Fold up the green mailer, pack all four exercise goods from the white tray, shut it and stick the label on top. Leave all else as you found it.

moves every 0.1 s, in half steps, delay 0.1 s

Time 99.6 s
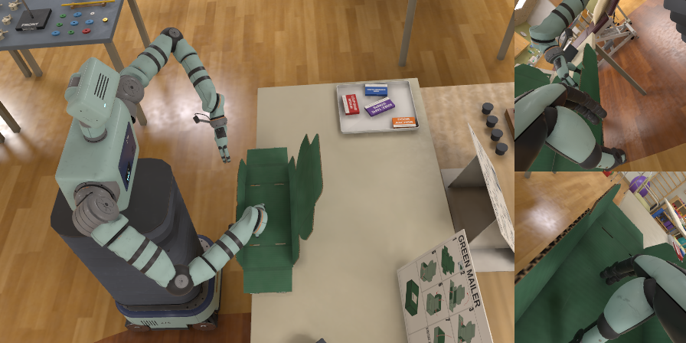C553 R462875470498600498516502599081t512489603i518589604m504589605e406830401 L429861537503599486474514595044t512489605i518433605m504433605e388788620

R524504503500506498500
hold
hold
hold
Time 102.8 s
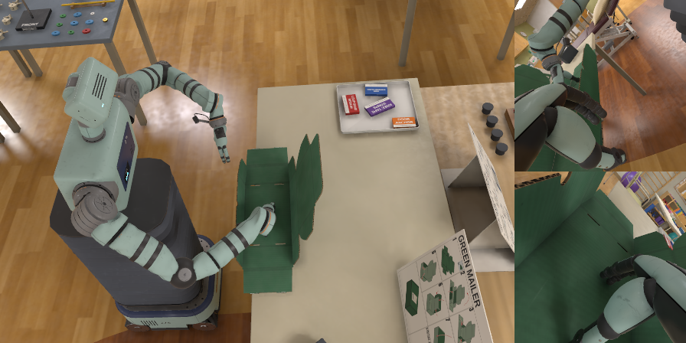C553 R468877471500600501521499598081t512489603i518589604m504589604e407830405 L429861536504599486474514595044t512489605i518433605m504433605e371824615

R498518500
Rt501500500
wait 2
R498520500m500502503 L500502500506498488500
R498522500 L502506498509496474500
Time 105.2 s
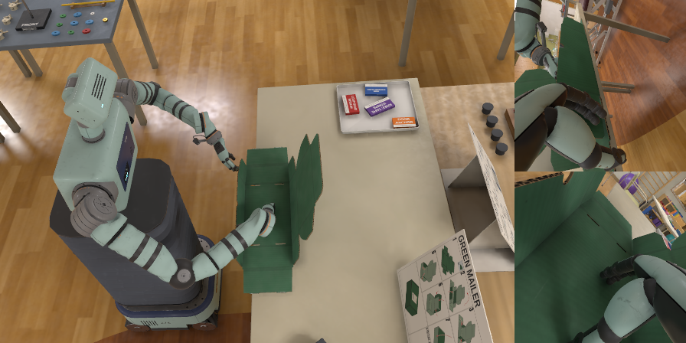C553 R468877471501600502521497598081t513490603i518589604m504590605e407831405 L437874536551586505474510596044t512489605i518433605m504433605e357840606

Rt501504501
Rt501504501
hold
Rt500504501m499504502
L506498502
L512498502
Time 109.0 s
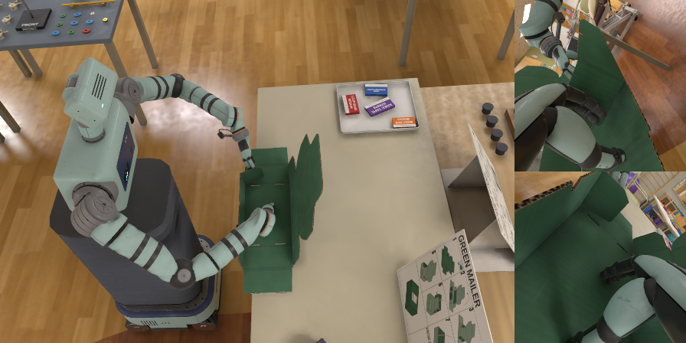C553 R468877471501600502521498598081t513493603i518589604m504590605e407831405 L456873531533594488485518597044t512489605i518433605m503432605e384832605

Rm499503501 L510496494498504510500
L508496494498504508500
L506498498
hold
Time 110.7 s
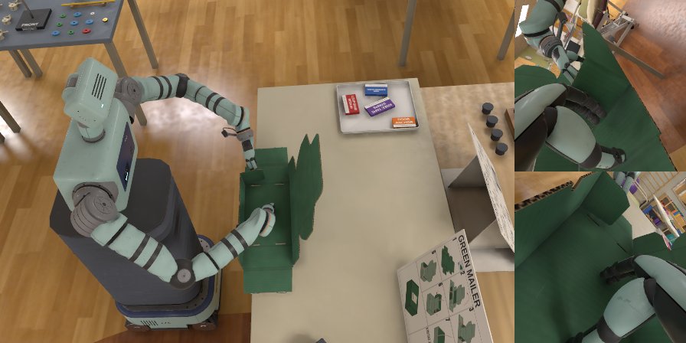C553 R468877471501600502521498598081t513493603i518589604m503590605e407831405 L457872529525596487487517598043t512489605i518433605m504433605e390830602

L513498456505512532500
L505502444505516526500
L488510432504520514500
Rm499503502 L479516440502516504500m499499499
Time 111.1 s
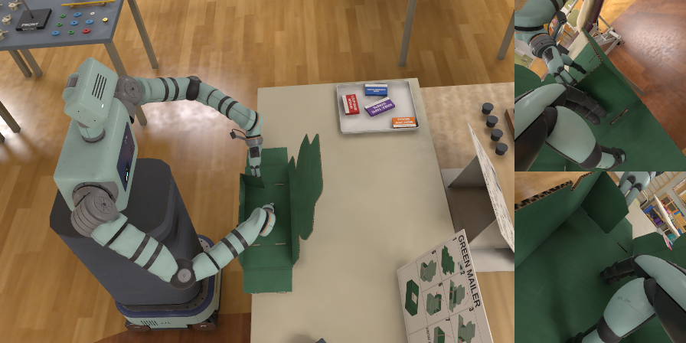C553 R468877471501600502521498598081t513493603i518589604m503590605e407831405 L459872519502599489494511599043t512489605i518433605m504433606e403827593

L483512478500502500500i500499500m500500499
L495504524498490498500
L510496568500484500500
L518492594500484500500
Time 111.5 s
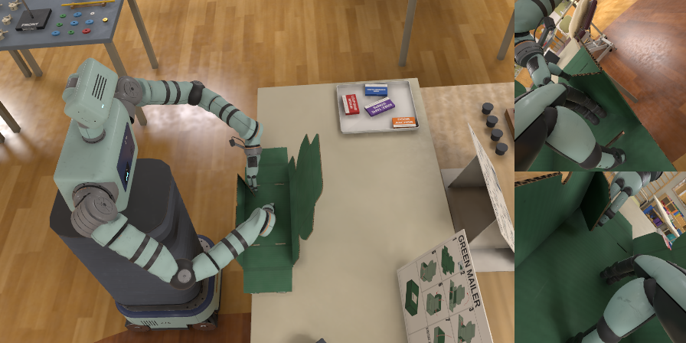C553 R468877471501600502521498598081t513493603i518589604m503590605e407831405 L455875514501599490497510599043t512489605i518433605m503433605e404829590

L524492599500488500500
L538494593500486500500
L560496579500480500500
Rt500502501 L578498564500474500500
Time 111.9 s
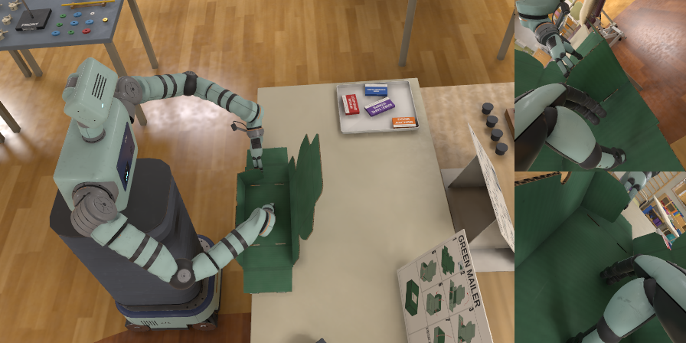C553 R468877471501600502521498598081t513493603i518589604m503590605e407831405 L461873534502599489485511598044t512489605i518433605m504433605e398825600

L591500550500470500500
L599502536502474500500
L604500520502484500500
L600496500
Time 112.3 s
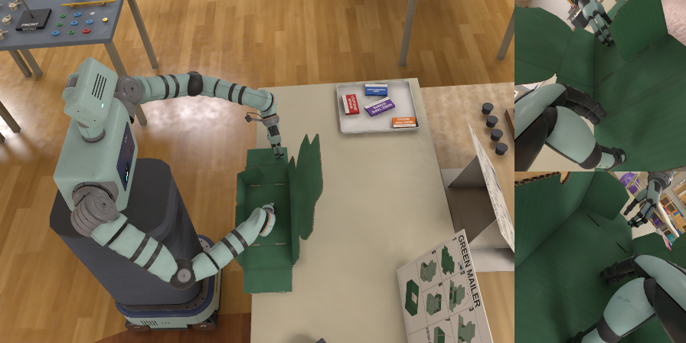C553 R468877471501600502521498598081t513493603i518589604m503589605e407831405 L480873546503599490466511594044t512489605i518433605m504433605e405823594

L585494474502498498500
Rm499504501 L549496457
L489500458
L443500467502502498500
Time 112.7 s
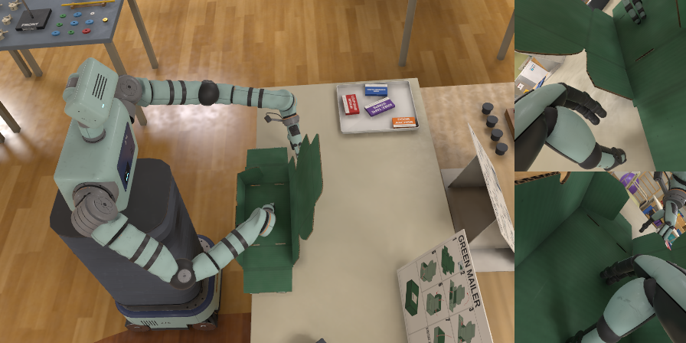C553 R468877471501600502520498598081t514493603i518589604m504589605e407831405 L497873542503599490464511593044t512489605i518433605m504433605e419818576

L422494480500506498500
L417490478
Rt500501500 L425490460
L443492439498500502500
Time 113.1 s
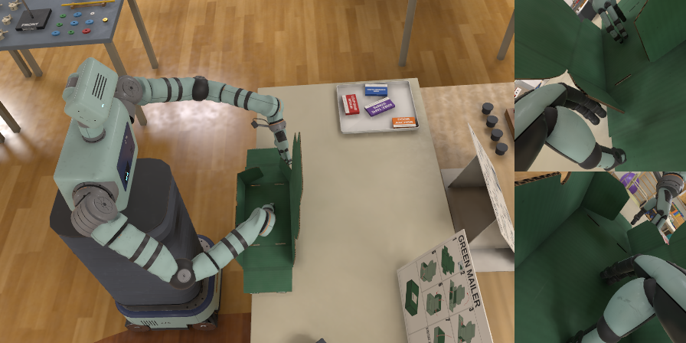C553 R468877471501600502521498598081t513493603i518589604m503590605e407831405 L482872536505599491466510593044t512489605i518433605m504433605e408823590

Rm499504500 L466498425498496502500
L488506416498492502500
L512516418500488502500
L522520433500488500500
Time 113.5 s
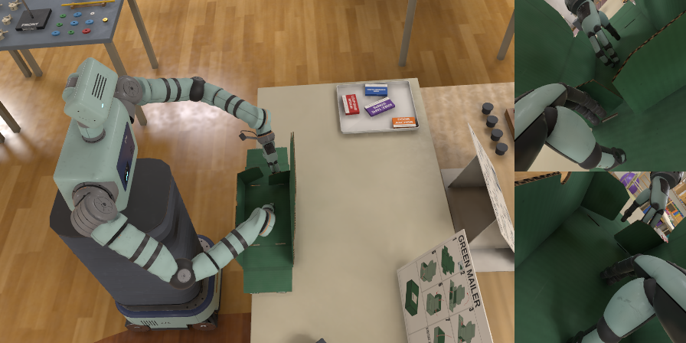C553 R468877471501600502521498598081t513493603i518589604m503590605e407831405 L474871521504599490462511592043t512489605i518433605m504433605e407826590

L517516470m500499500
L506508510500506500500
L493498556500516500500
L486492586500516500500
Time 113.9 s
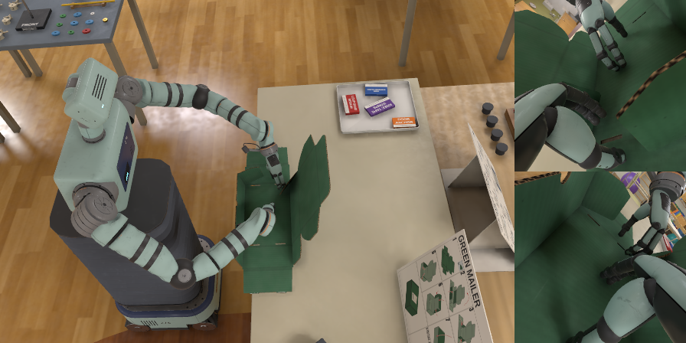C553 R468877471501600501520498598081t513493603i518589604m503590605e407831405 L477875513504599491459510591043t512489605i518433605m504433605e410827583

Rm499504502 L488490600500506500500
L488480592500498500500
L479456559504498502500
L477430523506506504500
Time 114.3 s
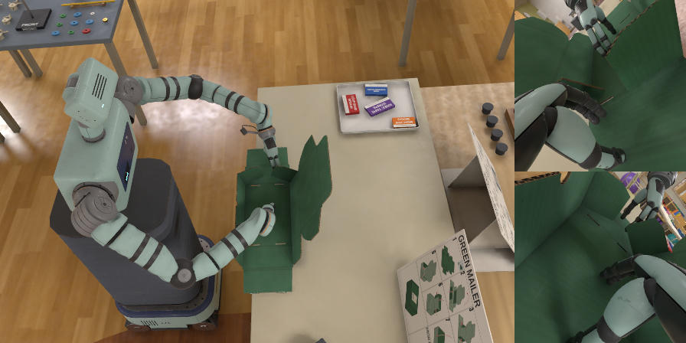C553 R468877471501600502520498598081t513493603i518589604m503590605e407831405 L474872533505599490464511593044t512489605i518433605m504433605e404824595

L482412490508514504500
L485404472510518506500
R498524500m500504501 L487400466510520506500
L489414470508518504500
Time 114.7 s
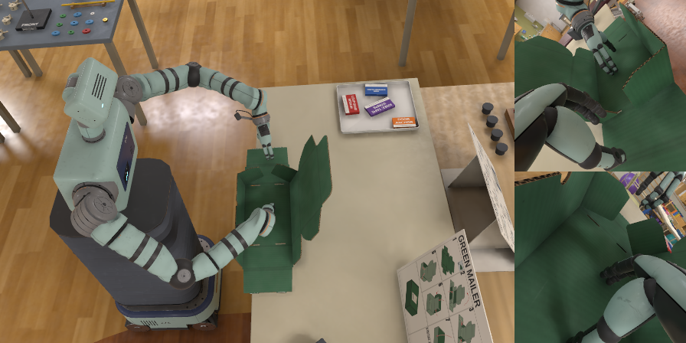C553 R468877471501600502521498598081t513493603i518589604m503590606e407831405 L469854533502600497472504596044t512489605i518433605m504433605e406814600

L496454486
Rm499504500
hold
hold
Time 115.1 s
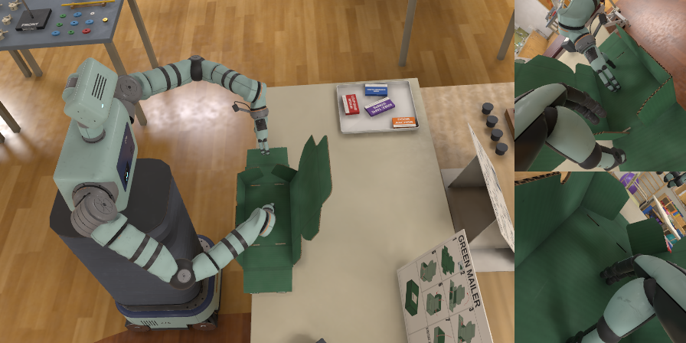C553 R468877471501600502521498598081t513494603i518589604m504590605e407831405 L467843529501600500480500598044t512489605i518433605m504433605e410807599

L502498500
R498524500
hold
hold
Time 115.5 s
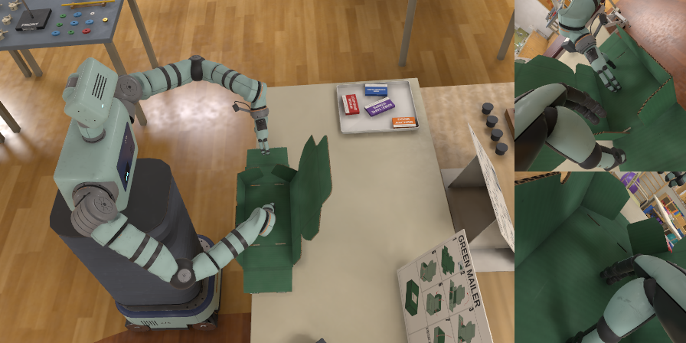C553 R468877471501600502521498598081t513493603i518589604m503590605e407831405 L467843529501600500480500598044t512489605i518433605m504433605e410807599

hold
Rm499504501
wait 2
R498478502t499508503i500494501m500498501 L501502470
R498434500t499514502i500489501m500491501 L503504440
R494408482496500502500t500515501i500485501m501486500 L500502428500502500500
R481412456500502500500t500509499i500488500 L494500426
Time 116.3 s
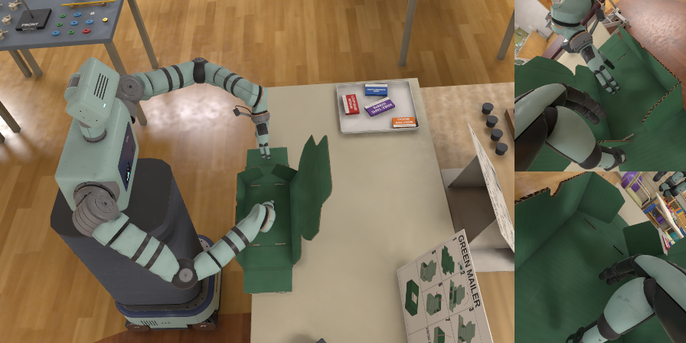C553 R468871471500600499521501598074t513499605i518583605m503588606e409827403 L469844523500600500480500598044t512489605i518433605m504433605e413808595

R470430431504502500500t500505499i500489500m500489500 L494498426500500500500
R464450413506502500500i500496500m500488500 L496500428
R462460405508504500500t500503500i500495500 L498504428
R460464405508504500500t501516498i499492499m500498499 L500510430
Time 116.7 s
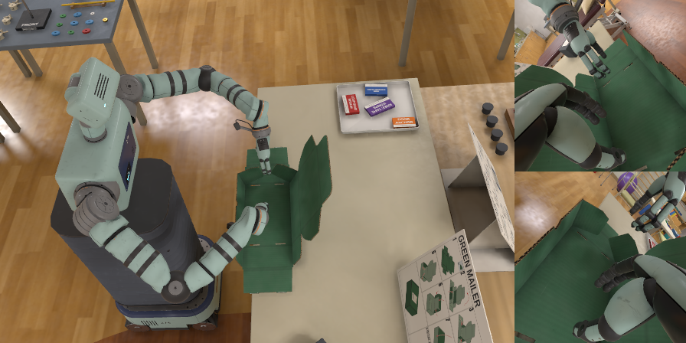C553 R463855458501600501522498597050t513509605i518570605m504573606e404820389 L468844507499600500480499598044t512489605i518433605m504433605e420809585

R446476411506504496500t500501500i500498500m500498500 L501524440
R430490420502504490500t500509499i500494499m500495499 L499540452
R416502430500504486500t500494500i500503500m500498500e395496440 L495554468
R411512440500504484500i500502500 L496562484
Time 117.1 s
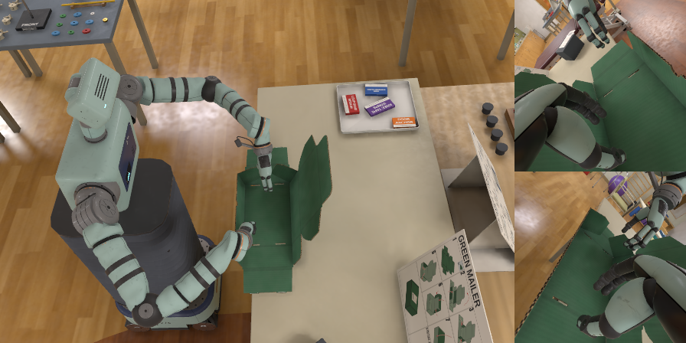C553 R452850438506600506526493596038t513516604i518565605m504568605e386816372 L469850493499600500480499598044t512489605i518433605m504433605e423812574

R415522450495504478500 L498566490
R423528462493504474500 L498568492
R448534483489504470500 L498560496
R472536503487504468500e434544516 L498550498
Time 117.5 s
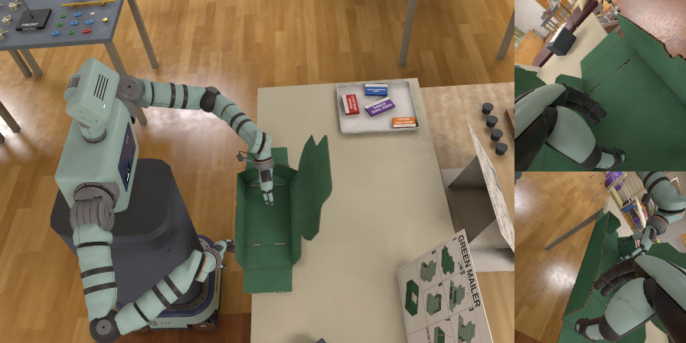C553 R434855426523597503528491596042t513512604i518567605m504567605e359816363 L468865489499600500480500598044t512489605i518433605m504433605e421820569

R482536510485502466500e443558527 L498544500
R486534510485502468500 L498536502
R490520508492502480500 L498520502
hold
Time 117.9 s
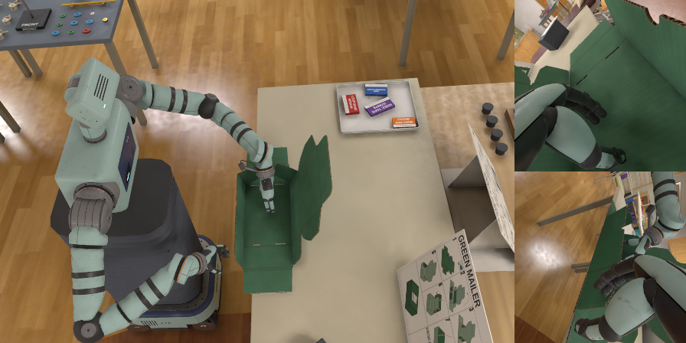C553 R431863427546588493528493596043t513512604i518567605m504567605e345826367 L468876489499600500480500598044t512489605i518433605m504433605e419825567

hold
hold
hold
hold
R498496504 L494494502
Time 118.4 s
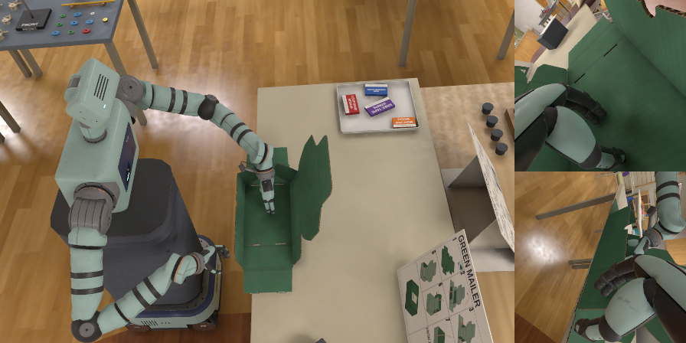C553 R430864427549587491528494596043t513512604i518567605m504567605e344828368 L468876489500600500480500598044t512489605i518433605m504433605e418825566

hold
hold
hold
L498500500
L498506500
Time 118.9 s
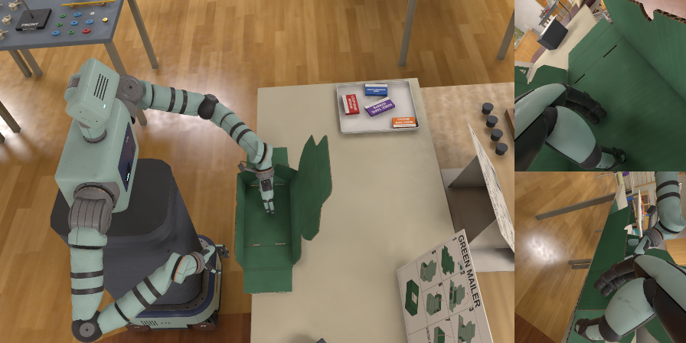C553 R430864427549587491528494596043t513512604i518567605m504567605e344828369 L468876489500600500480500598044t512489605i518433605m504433605e418825567

L498510502
L498514504
R498498502 L498518504
L498520504
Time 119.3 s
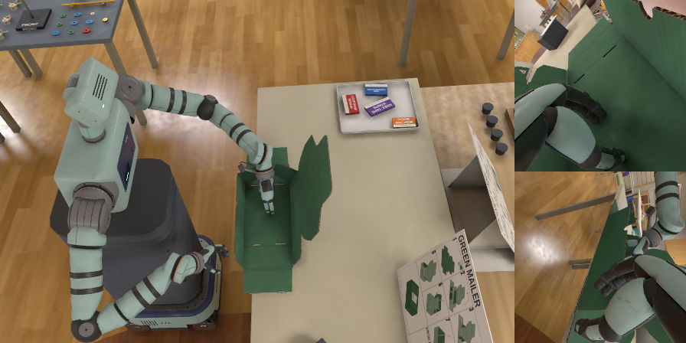C553 R430864428549587491528494596043t513512604i518567605m504567605e344828369 L468877488500600500480500598044t512489605i518433605m504433605e418826566

L498522504t501499500
R502498502
Lt501498500m500500501
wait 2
R516524500502502498500 Lt501497500
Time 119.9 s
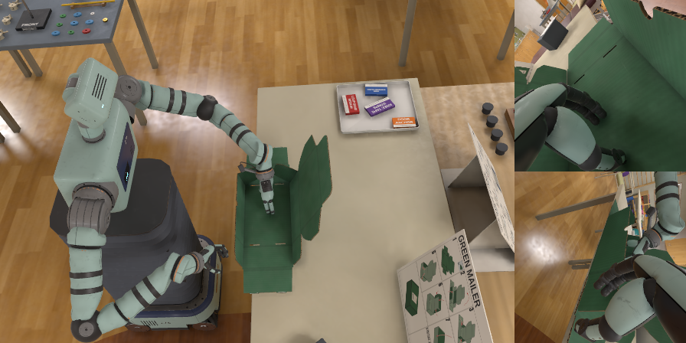C553 R430864428549587491528494596043t513512604i518567605m504567605e344828369 L468877488500600500480500598044t512490604i518434605m504433605e418826566

R532548499506502498500 L498524504
R544546497506500498500 Lt502497500i501498500
R554534495506498498500 Lm499499501
R562516501510494500500e552510509 Lt502496501
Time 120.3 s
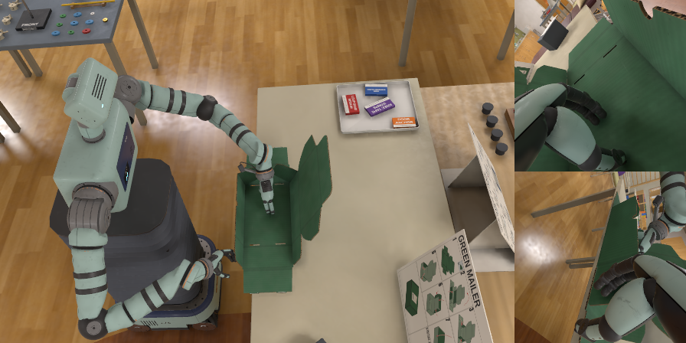C553 R437873427550586495528489595043t513512604i518567605m504567605e347833372 L468877488500600499480501598044t512490604i518434605m504433605e418826566

R564500508512490506500e566504508
R560492517512486514500 Lt502495501i501497501m499498501
R553488523511484524500
R543486527507484530500 Lt502495500i500497501
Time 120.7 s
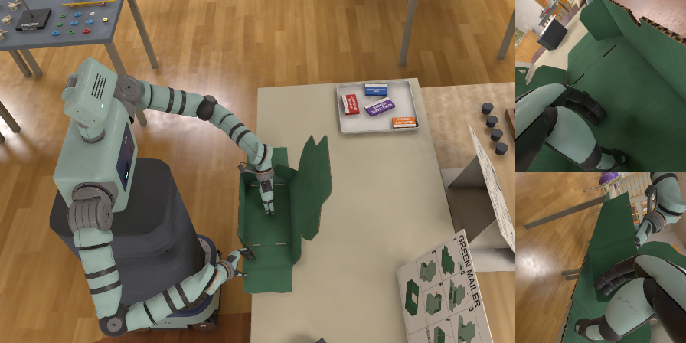C553 R450874430544590507521482596042t513512604i518567605m504567605e361833373 L468877488500600500480500598044t512490605i518433605m503434605e418826565

R535486529505486532500m499500500 Lt502495500
R527488531501488534500 Lt502494500
R519490534497488534500
R515494542495488534500 Lm500498501
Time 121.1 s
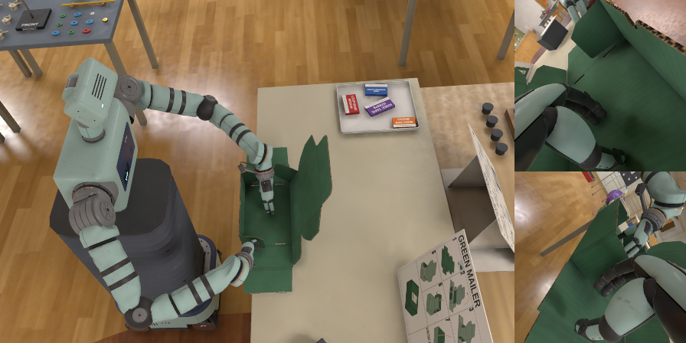C553 R456872437519597513514485598042t513512604i518567605m503567605e380829376 L468876488500600500480500598044t512490605i518433605m503433605e418826566

R509500552495486530500
R496508566496482516500m500501500
R484516568498480504500
R483512538500492500500 L496524504i500497500
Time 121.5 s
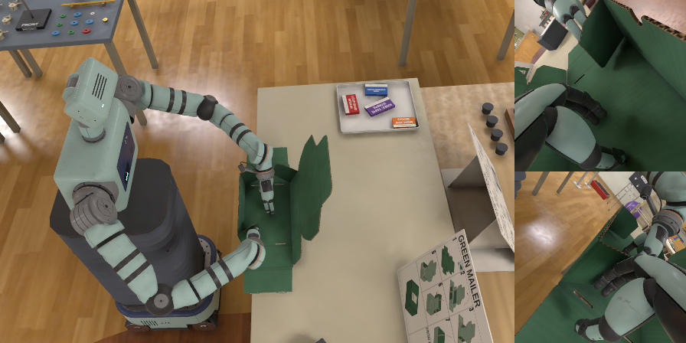C553 R456873449501599511504489599042t513512604i518567605m503567605e394827384 L468876488500600500481500598044t512489605i518433605m503433605e418826566

R490506496500506500500 Lt503494499
R501500448500514500500
R514492414500518500500 Li499498500
R522490401500514500500 Lt503494500
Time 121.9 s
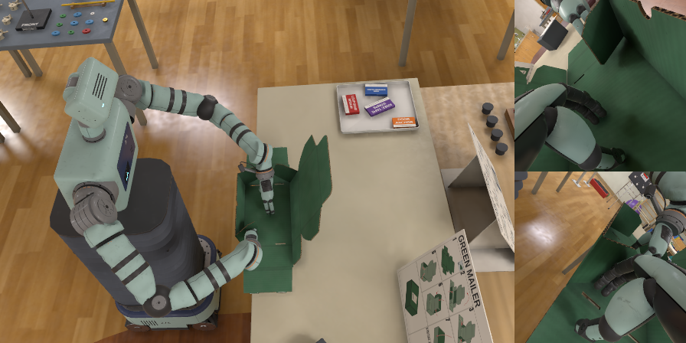C553 R455874444501599510509490599043t513512604i518567605m503568605e392828383 L468877489500600499481501598044t512489604i518432605m503432605e418826566

R528492403500512500500 Lm500499502
R542494419500520500500 L498522502502500502500
R558496435500528500500
R565500450498534500500 L498524504
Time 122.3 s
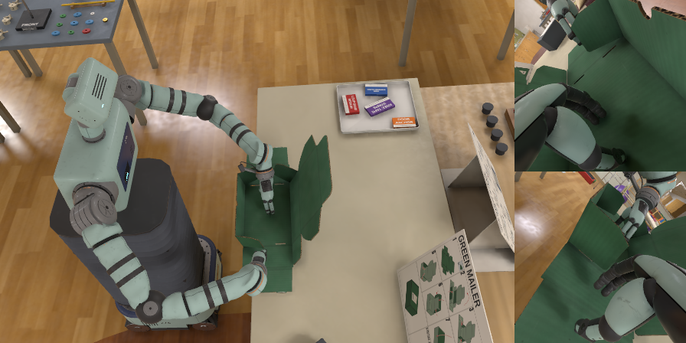C553 R463873425503599511523489597043t513512604i518567605m503568605e389824378 L468877488500600500481500598044t512489604i518432605m503433605e418826566

R565500464498536500500 Li500498501
R575498476498534500500
R590500482498530500500 Lt503493501i500499501
R600500490498524498500 Lt503493500
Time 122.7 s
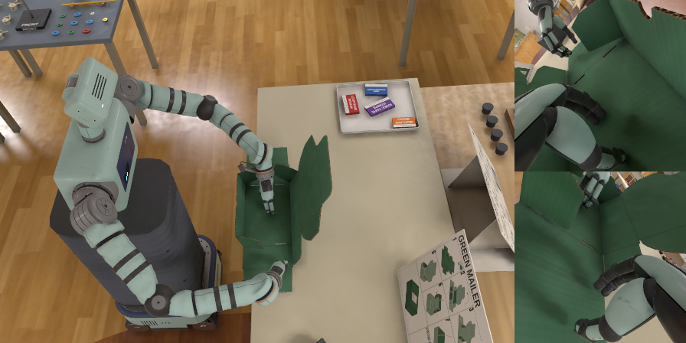C553 R478873417504599510546489588043t513512604i518567605m503568605e396823382 L468876488500600499481501598044t513489604i518432606m503433605e418826566

R598498504498518498500 Li500499500
R559496537
R511494562498498498500 Lt502493500m500498501
R465492547498490498500
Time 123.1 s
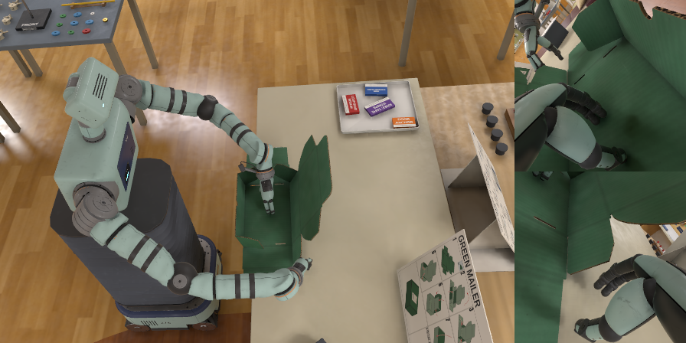C553 R494873421505599509555490583043t513512604i518567605m503568605e410819396 L468876488500600499481501598044t513489605i518432606m504433605e418826566

R430490522500482498500
R421488522500480500500
R427488538500482502500 Li500500499
R443490557502486502500
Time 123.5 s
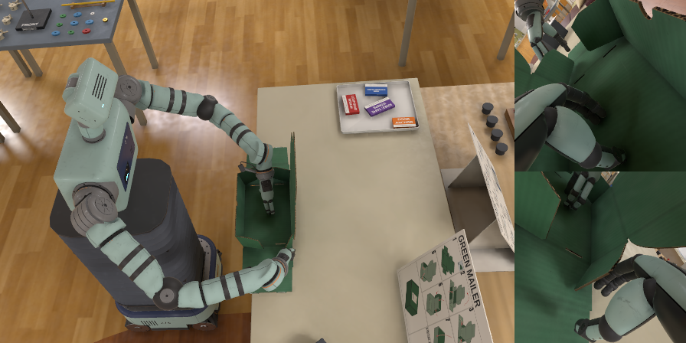C553 R480871428505600508544490589043t513512604i518567605m503568605e401823387 L468876488500600500481500598044t513489605i518432606m504433605e418826566

R460496573502490502500e492504496 Lt502493499
R484506580500498500500 Li500501500
R508516582500506500500
R528522577502512502500m501500500
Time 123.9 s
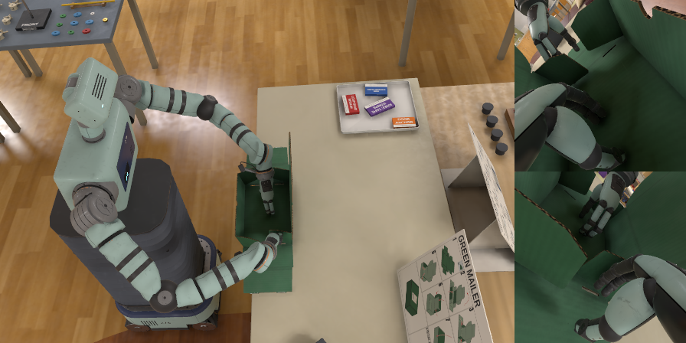C553 R473871443505599509541490591043t513512604i518567605m503567605e398824386 L468877488500600500481500598044t513489604i518432605m504433605e418825566

R533524559500514500500
R506512506500498500500 Lm499499502
R477498449500478500500
R480490412500480498500
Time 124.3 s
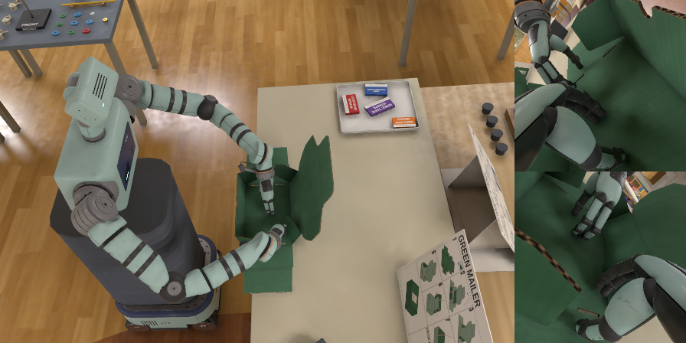C553 R476875450504599509542490590042t513512604i518567605m504567605e402827393 L468877489500600500481500598044t513489604i518432605m504432605e418826566

R492488398 Li500502501
R482490396502502500500
R464490405504508500500 Lt502492500
R446480415512502498500
